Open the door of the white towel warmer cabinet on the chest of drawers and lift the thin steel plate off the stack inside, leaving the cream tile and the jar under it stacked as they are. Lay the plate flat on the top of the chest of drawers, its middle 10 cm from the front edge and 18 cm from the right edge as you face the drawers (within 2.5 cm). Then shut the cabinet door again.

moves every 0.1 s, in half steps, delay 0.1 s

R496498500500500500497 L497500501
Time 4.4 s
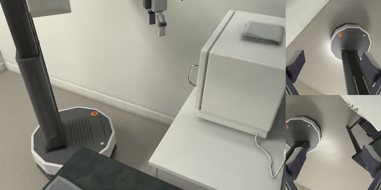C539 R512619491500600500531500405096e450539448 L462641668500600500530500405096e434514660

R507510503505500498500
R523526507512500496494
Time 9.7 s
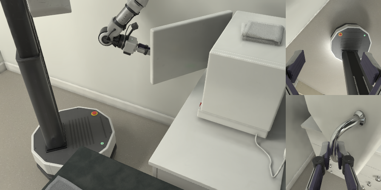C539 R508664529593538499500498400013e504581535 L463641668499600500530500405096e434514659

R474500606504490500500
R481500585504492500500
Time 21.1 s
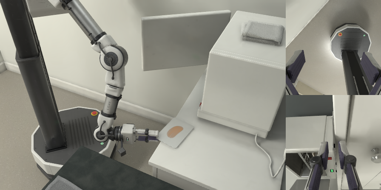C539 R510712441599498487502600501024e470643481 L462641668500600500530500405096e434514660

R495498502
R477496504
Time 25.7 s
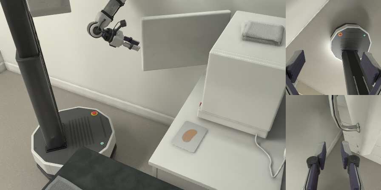C539 R490670556586548518511516402027e485588578 L462641669500600500530500405096e434514659

R526468493478496480500
R517476494484498487500
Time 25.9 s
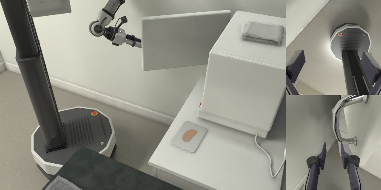C539 R494667555589543515514506401027e484585580 L462641669500600500530500405096e434514659

hold
R501494498497500497500
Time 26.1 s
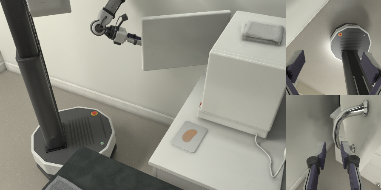C539 R495664555590540514515500401027e484583580 L462641669500600500530500405096e434514659

hold
hold
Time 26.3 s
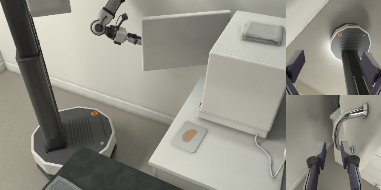C539 R495664555591540514515500401027e484583580 L462641669500600500530500405096e434514659

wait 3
R498502495
hold
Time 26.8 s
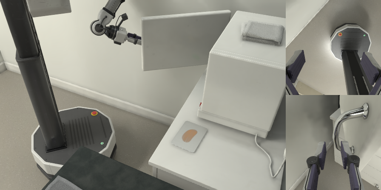C539 R495664555591540514515500401027e484583580 L462641669500600500530500405096e434514659

hold
hold
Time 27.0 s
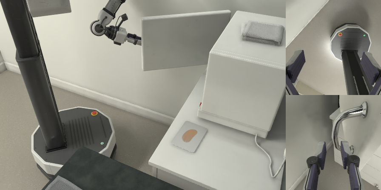C539 R495665555591540513515500401027e485584579 L462641669500600500530500405096e434514659

R498498499
hold
R506498500
